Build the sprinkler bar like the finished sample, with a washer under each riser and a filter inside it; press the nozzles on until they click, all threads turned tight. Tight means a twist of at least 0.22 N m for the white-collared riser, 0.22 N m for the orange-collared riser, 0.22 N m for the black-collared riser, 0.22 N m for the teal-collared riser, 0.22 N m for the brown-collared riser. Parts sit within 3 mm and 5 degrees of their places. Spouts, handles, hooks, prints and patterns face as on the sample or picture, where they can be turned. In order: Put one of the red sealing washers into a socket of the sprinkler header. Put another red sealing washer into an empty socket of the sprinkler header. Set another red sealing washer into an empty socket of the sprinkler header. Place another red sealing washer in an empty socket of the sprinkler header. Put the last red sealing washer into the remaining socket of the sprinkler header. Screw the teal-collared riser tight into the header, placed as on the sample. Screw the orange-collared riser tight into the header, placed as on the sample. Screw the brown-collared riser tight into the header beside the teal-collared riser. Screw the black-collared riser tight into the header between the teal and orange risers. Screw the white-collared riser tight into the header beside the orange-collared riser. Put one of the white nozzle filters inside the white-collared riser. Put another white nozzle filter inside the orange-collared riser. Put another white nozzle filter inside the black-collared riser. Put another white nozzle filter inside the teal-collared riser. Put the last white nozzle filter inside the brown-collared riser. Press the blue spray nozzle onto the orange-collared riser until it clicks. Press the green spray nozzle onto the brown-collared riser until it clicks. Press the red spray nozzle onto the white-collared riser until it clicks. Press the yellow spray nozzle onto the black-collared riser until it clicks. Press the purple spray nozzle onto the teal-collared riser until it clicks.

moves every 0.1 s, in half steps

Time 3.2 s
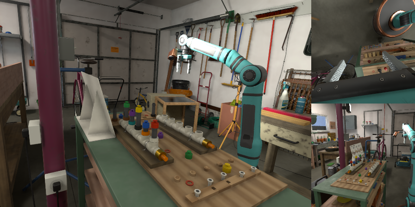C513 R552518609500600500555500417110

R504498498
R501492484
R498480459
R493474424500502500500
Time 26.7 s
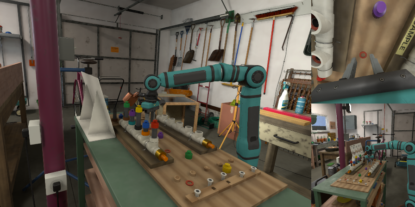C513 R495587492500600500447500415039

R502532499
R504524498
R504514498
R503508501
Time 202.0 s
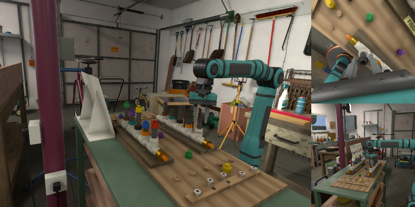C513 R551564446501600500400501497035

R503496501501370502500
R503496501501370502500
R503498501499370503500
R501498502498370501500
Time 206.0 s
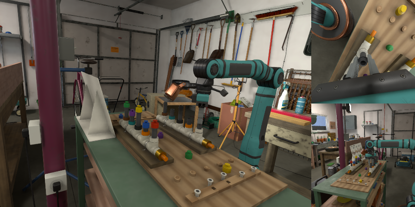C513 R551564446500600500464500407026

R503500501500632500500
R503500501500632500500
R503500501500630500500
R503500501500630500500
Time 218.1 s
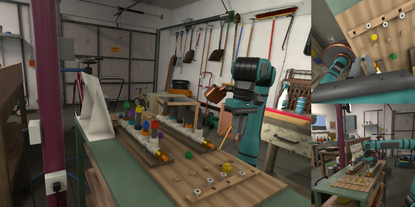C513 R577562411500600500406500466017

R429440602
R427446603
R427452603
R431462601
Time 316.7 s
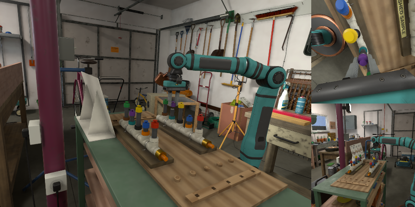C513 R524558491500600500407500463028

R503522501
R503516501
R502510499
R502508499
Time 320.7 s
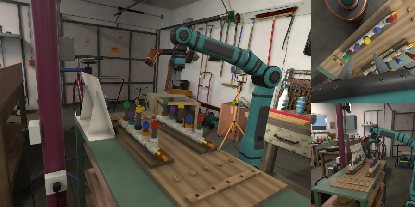C513 R525528481500600501507501400058

R509458445499416498500
R507484455497438499500
R506502471498460501500
R505508487
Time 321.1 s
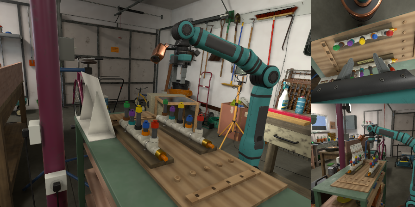C513 R527524472500600500550501413058

hold
R504500498
hold
hold
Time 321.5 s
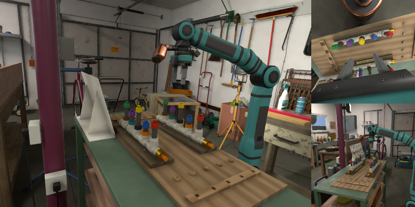C513 R527525472500600500551500414058

hold
hold
hold
hold
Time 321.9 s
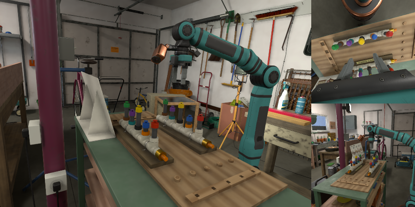C513 R527525472500600500550500414058

done
